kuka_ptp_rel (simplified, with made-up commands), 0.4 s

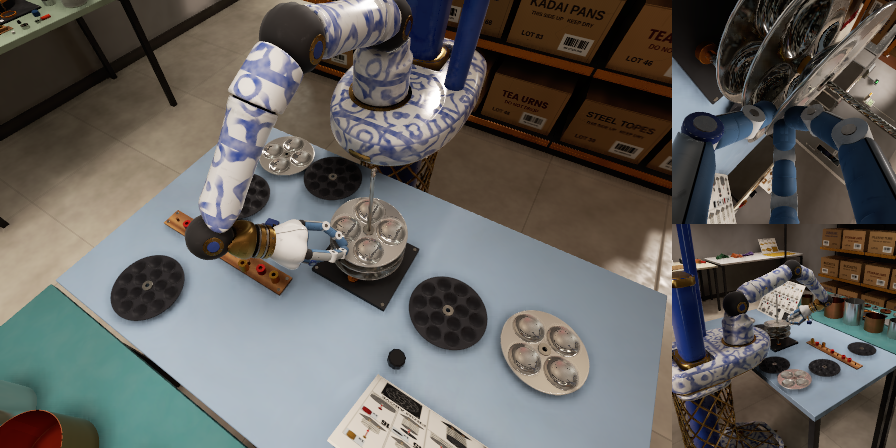R joints -1 65 -3 70 38 95 -152, 480 137 916, -62 59 -52, -37 37 85, 4, tips 0 -15 147, 7 5 147, -5 3 147. Torso joints 584. Base. Camera 783 338 1515, -48 -33 -82, -53 85 -3

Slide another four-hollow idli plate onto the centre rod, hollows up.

PTP_REL {A1 2.78, A2 -4.01, A3 -0.35, A4 8.62, A5 3.64, A6 -5.88, A7 -0.33}
GRIP(0.0)
